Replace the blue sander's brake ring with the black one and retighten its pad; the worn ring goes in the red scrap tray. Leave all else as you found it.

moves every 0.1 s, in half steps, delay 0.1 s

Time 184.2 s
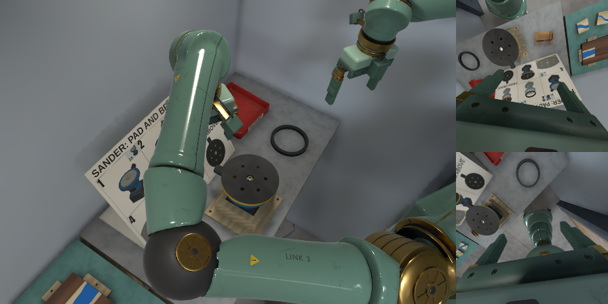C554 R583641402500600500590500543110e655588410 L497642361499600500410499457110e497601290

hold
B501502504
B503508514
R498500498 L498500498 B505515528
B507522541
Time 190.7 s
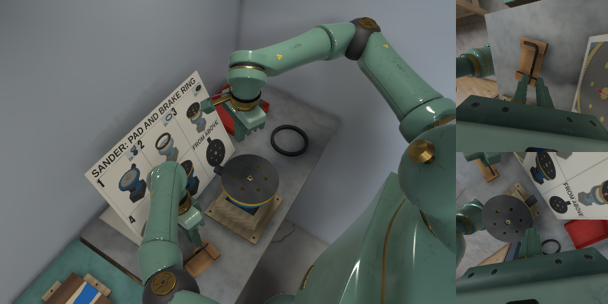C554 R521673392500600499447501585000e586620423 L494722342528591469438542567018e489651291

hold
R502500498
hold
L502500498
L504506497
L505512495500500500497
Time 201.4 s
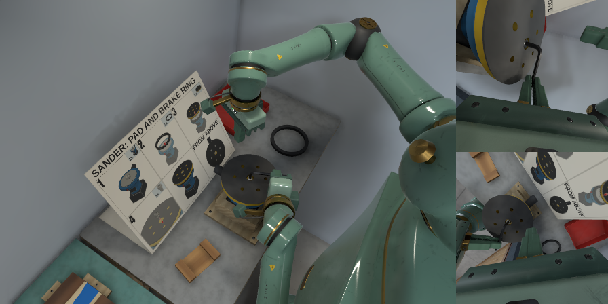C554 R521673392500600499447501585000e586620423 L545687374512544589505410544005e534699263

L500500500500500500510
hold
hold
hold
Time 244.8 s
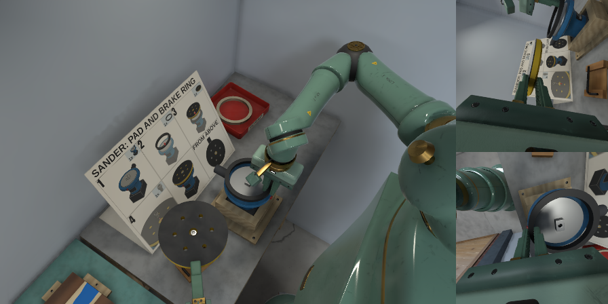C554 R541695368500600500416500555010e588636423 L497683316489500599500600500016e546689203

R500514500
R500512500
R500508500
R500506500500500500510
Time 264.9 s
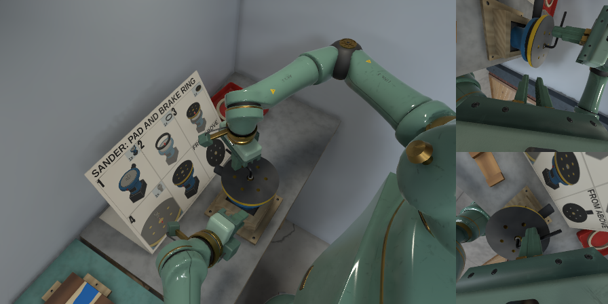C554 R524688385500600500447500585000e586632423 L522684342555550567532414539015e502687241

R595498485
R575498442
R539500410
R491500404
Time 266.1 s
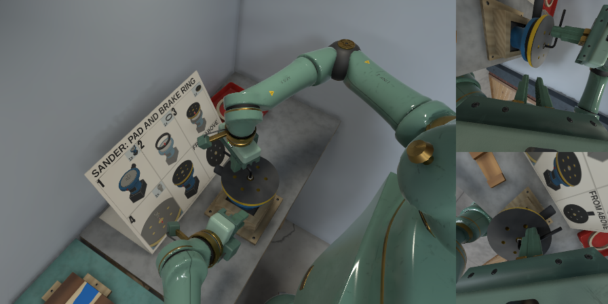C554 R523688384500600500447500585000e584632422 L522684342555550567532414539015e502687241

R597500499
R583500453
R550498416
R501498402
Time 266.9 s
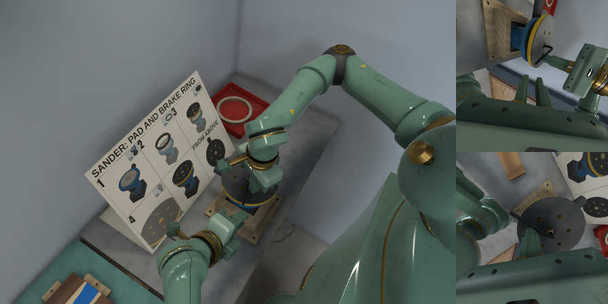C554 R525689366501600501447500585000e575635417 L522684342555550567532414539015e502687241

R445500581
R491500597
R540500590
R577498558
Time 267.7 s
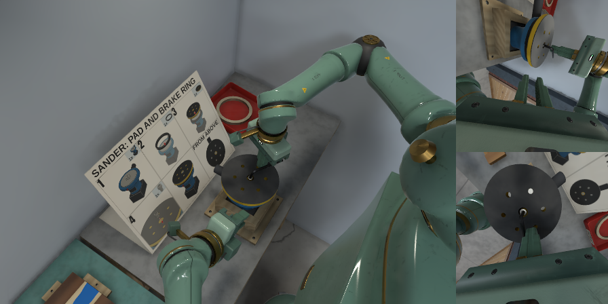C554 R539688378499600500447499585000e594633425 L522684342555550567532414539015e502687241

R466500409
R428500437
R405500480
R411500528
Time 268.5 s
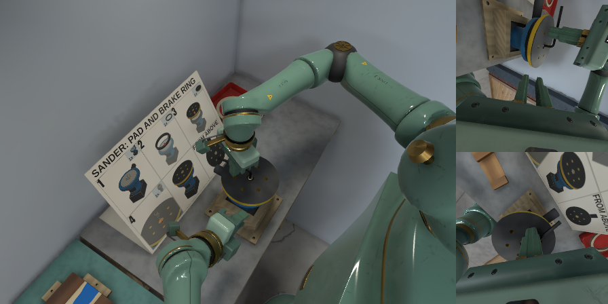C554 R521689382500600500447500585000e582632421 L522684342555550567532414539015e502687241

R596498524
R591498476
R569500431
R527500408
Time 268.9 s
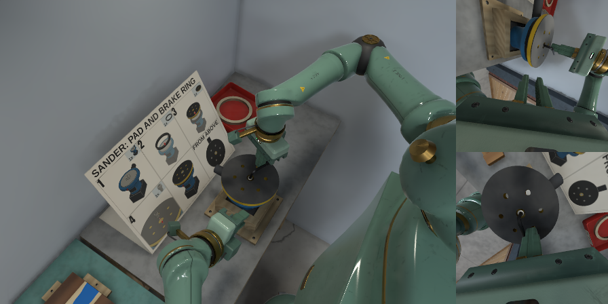C554 R539689379499600500447499585000e594633425 L522684342555550567532414539015e502687241

R477500405
R437500428
R409500467
R407500516
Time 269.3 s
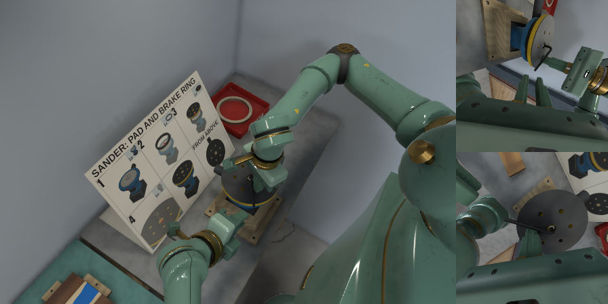C554 R528689365500600501447499585000e576635418 L522684342555550567532414539015e502687241

R428500563
R469500591
R517500599
R560500575
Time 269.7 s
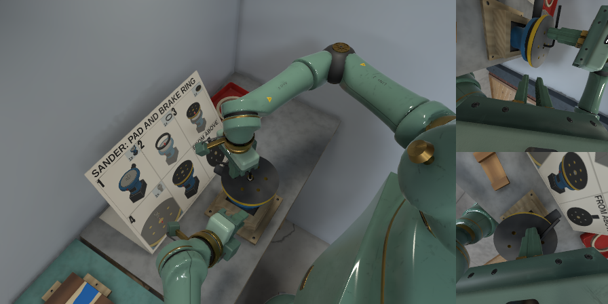C554 R520689381500600500447500585000e581633420 L522684342555550567532414539015e502687241

R591498535e591488533
R591498496
R572498469
R545500458
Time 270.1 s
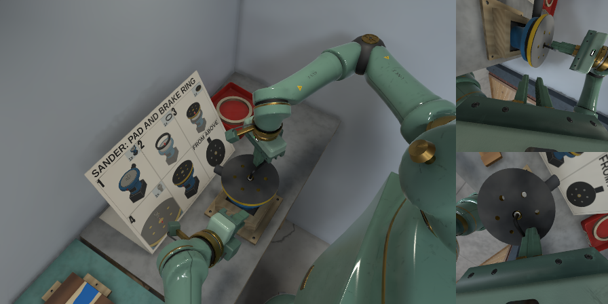C554 R537689383499600500447499585000e596632425 L522684342555550567532414539015e502687241

R524500463
R510500474
R505500483
hold
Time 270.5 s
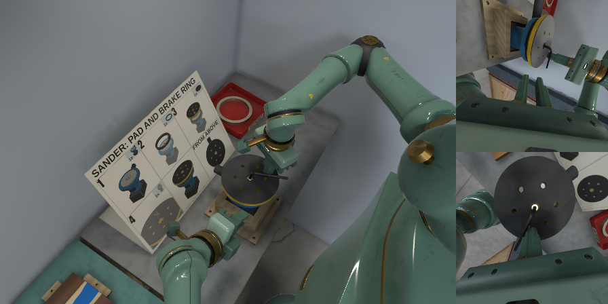C554 R540689378500600501447499585000e595633425 L522684342555550567532414539015e502687241

hold
hold
R502494502 L512498510500494500500
R501488506 L525500526500484502500
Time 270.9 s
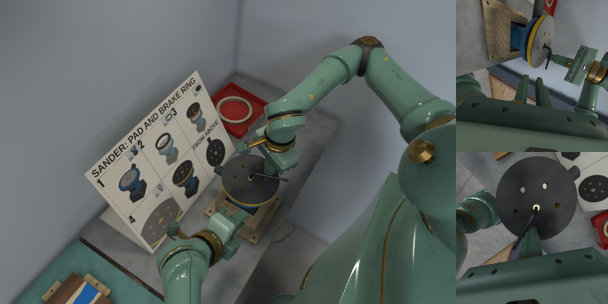C554 R541689377500600500447500585000e595633425 L523684343554550567531414540015e502688241

R495472515 L545502547500472502500
R484458525 L560502567502460502500e574544550
R464450537 L568500577503454504500e603550569
R446452542 L569498579503450504500e623544576
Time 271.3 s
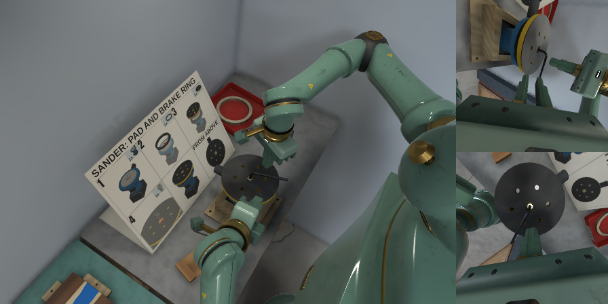C554 R537681383500600500447500585000e595628426 L534684356534551579522414546015e517696252

R437458544 L558498567503456504500e617530565
R434466542 L543498549501466504500e594516549
R449474531 L525498528500480502500e552504528
R467484520 L512500512500490500500e512500510
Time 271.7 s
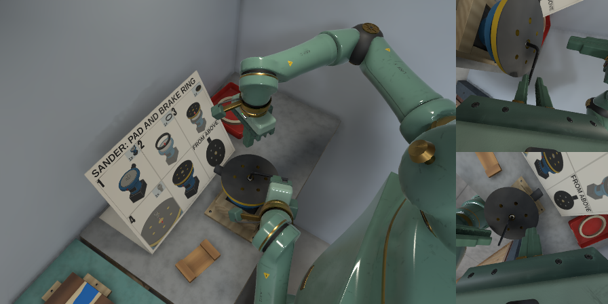C554 R524673391500600500447500585000e588623424 L544684368512550586512414549015e535700263

R484494511 L504500501
R494498503
hold
hold
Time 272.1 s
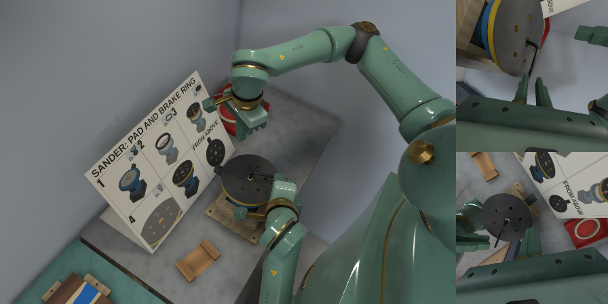C554 R522672392500600500447500585000e587622423 L544684368511550586511414549015e535700263

hold
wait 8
L501506506500502502500
L500512512501504504500
L501516520501504504500
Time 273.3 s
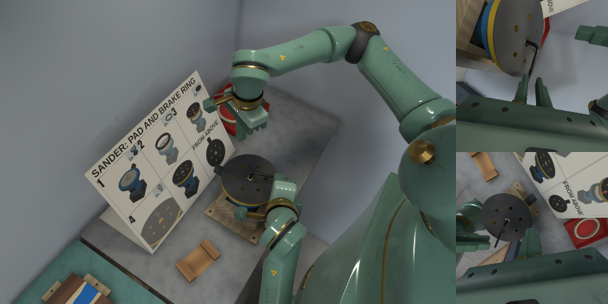C554 R522672392500600500447500585000e587622423 L544685368511550586512414549015e534700263

L504518524501502504500
L504514522
L502508514
L501504506
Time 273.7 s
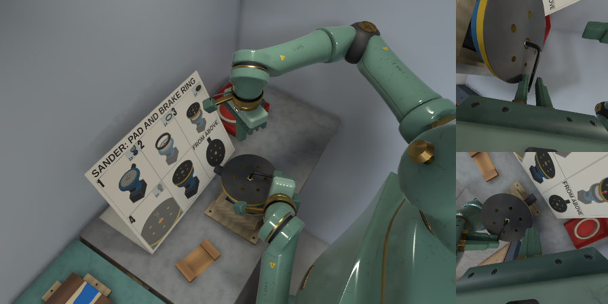C554 R522672392500600500447500585000e587622423 L545689373511550586515414549015e533699265

hold
hold
L500498500500500500485
hold
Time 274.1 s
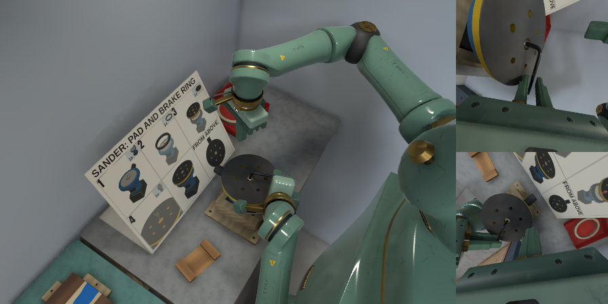C554 R522672392500600500447500585000e587622423 L545689374511550586515414549015e533699265

hold
hold
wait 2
L500498500499500496500
L500496498499502492500
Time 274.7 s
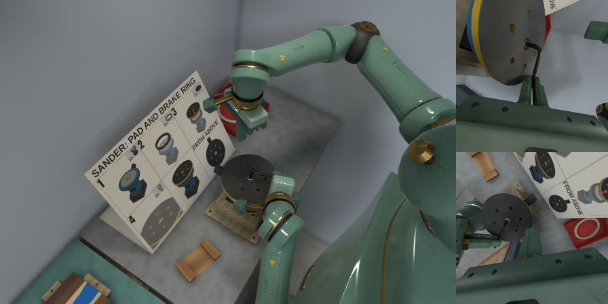C554 R522672392500600500447500585000e587622423 L545689374512550586515414549005e533699265

L497494494498510490500
L496494490498518490500
L497496484497528494500e448486495
L497498480500536500500e438482493
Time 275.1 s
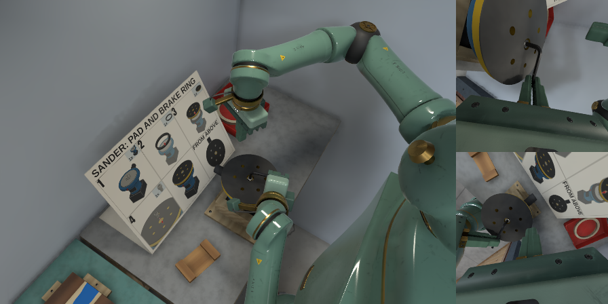C554 R522672392500600500447500585000e587622423 L544688373523550583513414549005e529698265

L494500479500540502500e432476492
L492500479500542502500e433472498
L490498479500542502500e437470501
L488498480500540502500e444470506
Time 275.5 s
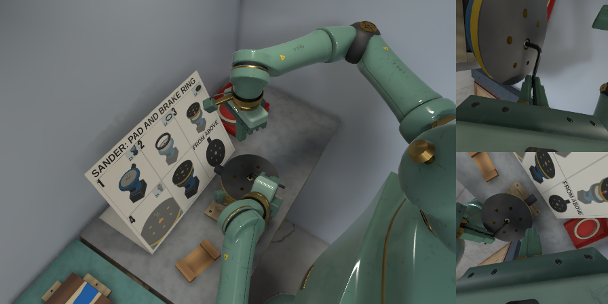C554 R522672392500600500447500585000e587622423 L543688368550550571528413542005e512692264

L486500480500540502500e453468510
L484500480501540504500e458468515
L482500481501540504500e461466523
L481500483501542504500e466466528
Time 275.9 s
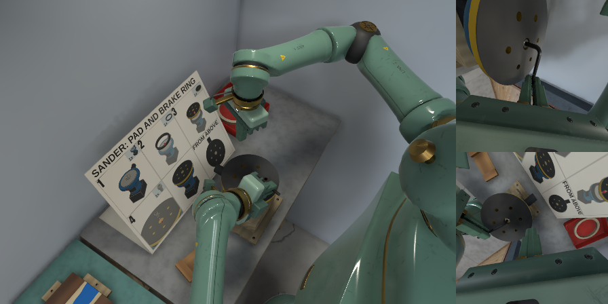C554 R522672393500600500447500585000e587622423 L540688364569550553538413532005e503685267

L479500483503542504500
L477500486503540504500
L480500489503534504500
L483500493503524504500
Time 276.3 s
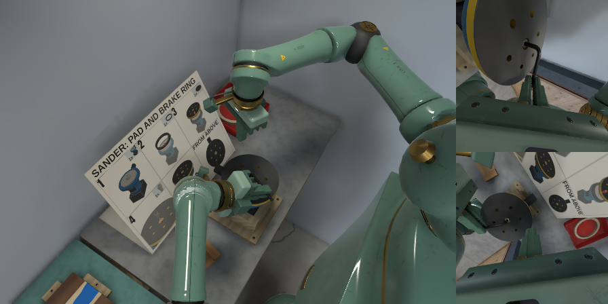C554 R522672392500600500447500585000e587622423 L537688361581550531545413520006e498678274

L487500496503514504500
hold
hold
L494500501503496504500
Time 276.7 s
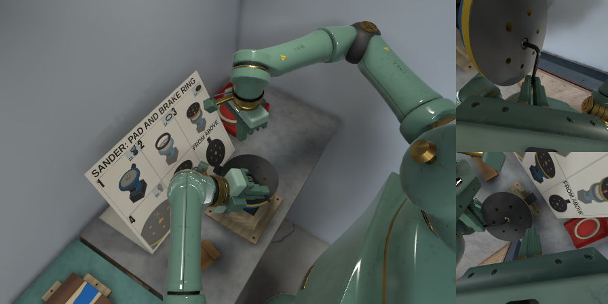C554 R522672392500600500447500585000e587622423 L537688361582550527546413518006e497676276

L496500503503490504500
L501500504505482503500
L505500507505476503500
L505498507502478502500
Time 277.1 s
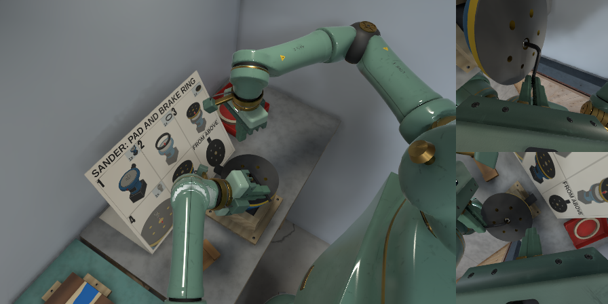C554 R522672392500600500447500585000e587622423 L538688362578551537545414523006e499680272

L505496503502484500500
L502492502
L500488502
L498488500
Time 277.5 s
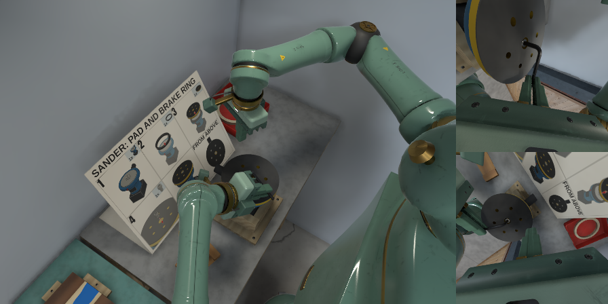C554 R522672392500600500447500585000e587622423 L538686362575550543543413525005e499681270

L502490500
hold
hold
hold
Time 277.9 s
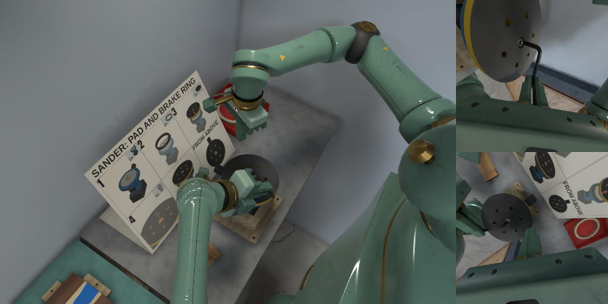C554 R522672392500600500447500585000e587622423 L538685362575550542544414525005e499680270

R512498510 L500490498498500500500
R527494526 L498478498494498501500
R547490549 L495464497482494499500
R564486566500500500540 L491454493469490497500
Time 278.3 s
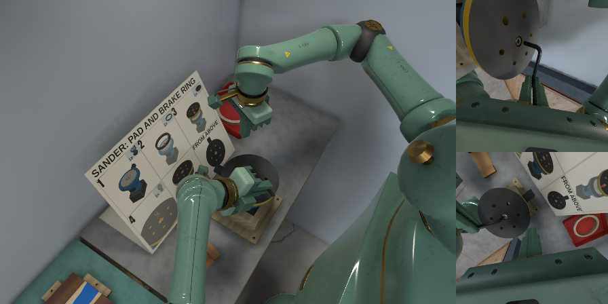C554 R527671398500600500447500585000e594622425 L537681362574553541543415532005e496677272

R577484578500500500540 L482454491455486496500
R581484581502500498540 L474462488442480496500
R574486574502500498511 L463472484437476499500
R561490560 L454480482435472501500
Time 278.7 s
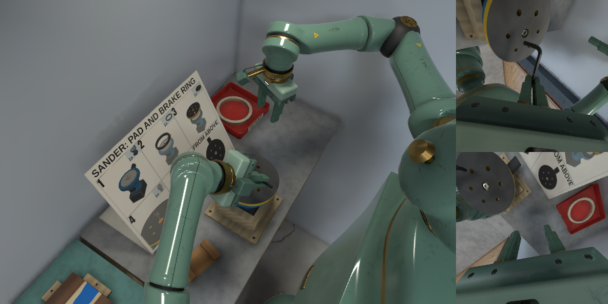C554 R543668415499600500447500585050e614620427 L532673360570565529533434568005e485660276

R539492538 L446488481438470505500
R520494519 L441498478438468507500
R507498507 L439510476441466508500
L437520477441466510500
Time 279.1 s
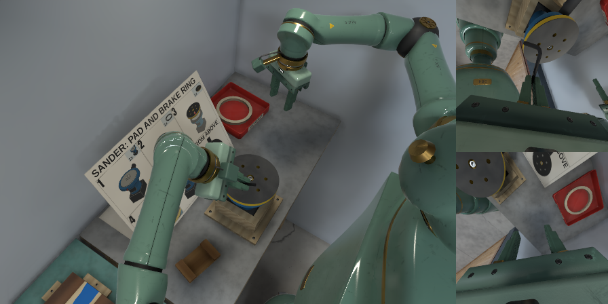C554 R549667420500600500447500585050e621620427 L519672355563577513514473595005e478644277

L437532477444464514500
L439542476446462518500
L443556474447460521500
L447568473449460523500
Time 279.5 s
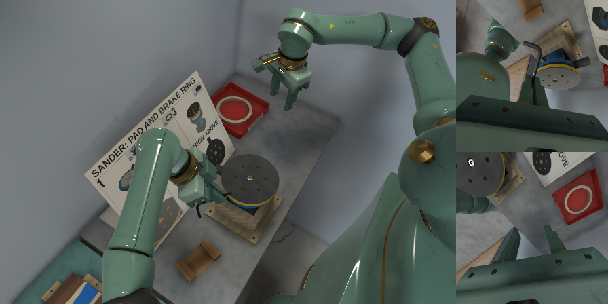C554 R549667420500600500447500585050e620620427 L506681350552585496486514598005e478635280

L451582474452458527500
L457594475454458528500
L468604477460462527500
L476610480466466524500
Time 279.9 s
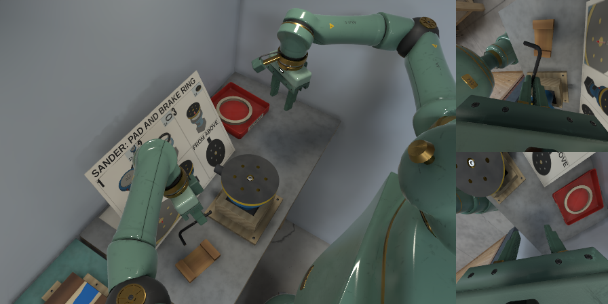C554 R549667420500600500447500585050e620620427 L496701344539590479453539579005e481637285

L487610484477476520500
L496602487486486515500
L500576490495492507500
L503548495
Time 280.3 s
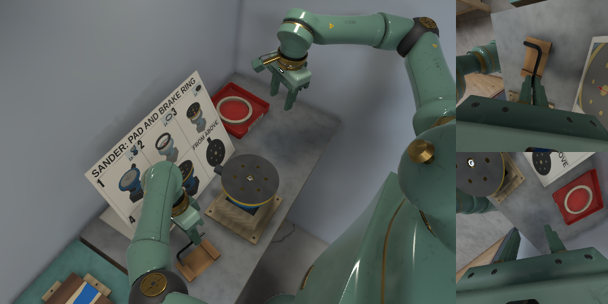C554 R549667420500600500447500585050e620620427 L494722341533590472438543566005e486647289

L502522498
L502506500
hold
hold
hold
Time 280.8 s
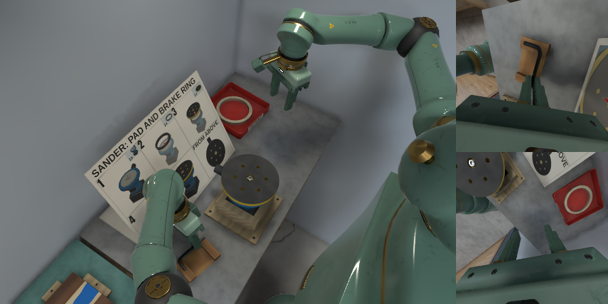C554 R549667420500600500447500585050e620620427 L495725341533590473438542566005e487649289

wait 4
L505504495
L509512492
L512518490
L512520490
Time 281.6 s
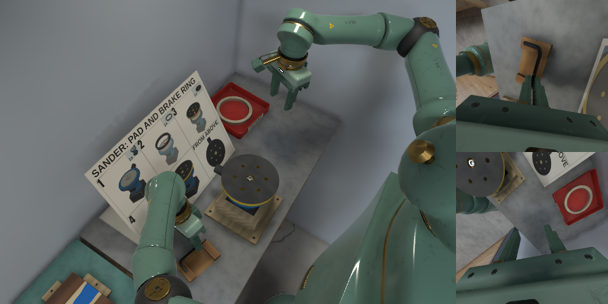C554 R549667420500600500447500585050e620620427 L496727340533590473438542566005e486651288

L509520492
L506518497
L502512500
L500508500500500500510
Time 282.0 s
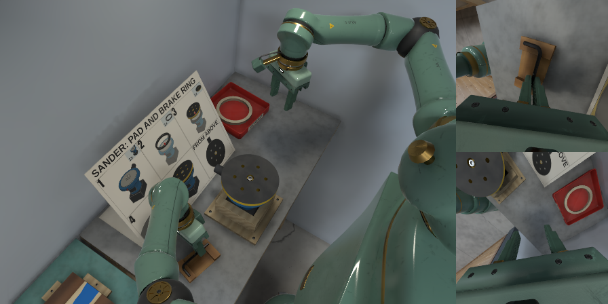C554 R549667420500600500447500585050e620620427 L497731339533590473438543566005e487653288

L500506500500500500509
hold
L502502500502500500500
hold
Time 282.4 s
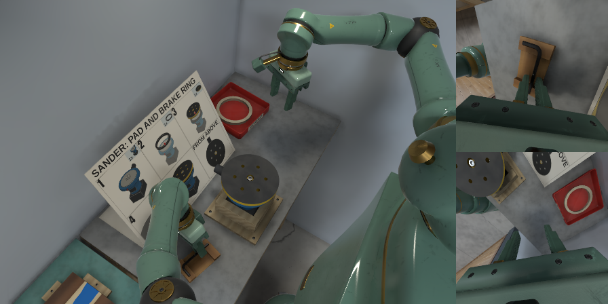C554 R549667420500600500447500585050e620620427 L497731339533590473438543566014e488653288

hold
R500498500 L498494500
L496486503
L494464503e488472500
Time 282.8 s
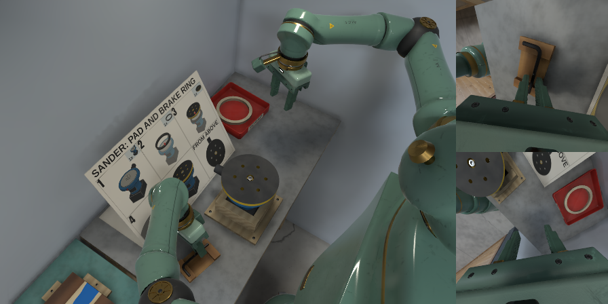C554 R549667420500600500447500585050e620620427 L497730339533590473438542566014e487653288

L494442499
L500418488
L508404476500500500536
L515402471
